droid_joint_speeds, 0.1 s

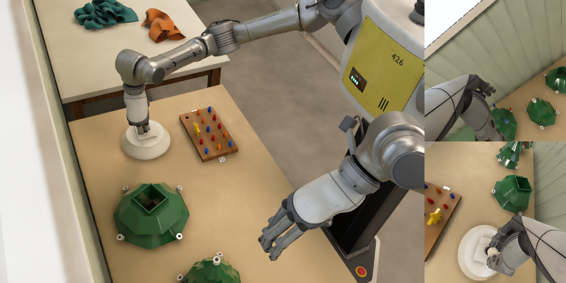R joints 40 43 -30 84 62 -94 -41, 651 -371 106, -15 -44 -88, 28 84 -47, 18, tips 16 32 134, 25 67 136, 7 67 135, -11 46 60. L joints 76 87 -52 113 -99 77 -133, 563 300 442, 0 0 -100, -100 0 0, 104, tips 9 10 133, 25 -112 135, 6 -113 135, -11 -113 131. Torso joints 802. Base. Camera 875 543 1059, -31 -59 -75, -91 41 6

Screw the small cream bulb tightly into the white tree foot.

[-0.13, -0.19, 0.36, -0.02, -0.57, -0.07, 1.74, 0.97, 0.000, -0.001, 0.011, 0.000, 0.000, 0.000, 0.000, 0.000, 0.000, 0.000, 0.000, 0.000, 0.02, 0.00, 0.01, -0.01, 0.01, 0.02, -0.01, 0.00, 0.000, 0.000, 0.000, 0.000, 0.000, 0.000, 0.000, 0.000, 0.000, 0.000, 0.000, 0.000, -0.010, 0.000, 0.000, 0.00]
